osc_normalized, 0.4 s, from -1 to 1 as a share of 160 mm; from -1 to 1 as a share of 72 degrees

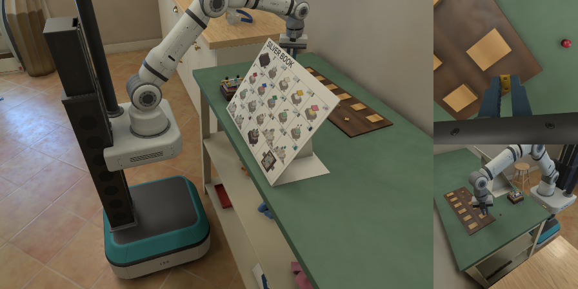R 703 59 920, 1 -1 -100, -89 46 -2, 12. Base. Camera 12 -1033 1506, 23 73 -64, 95 -31 -1

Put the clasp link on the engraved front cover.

[-0.494, -0.153, 0.194, 0.003, 0.004, 0.114, 1.00, 0.000, 0.000, 0.000]
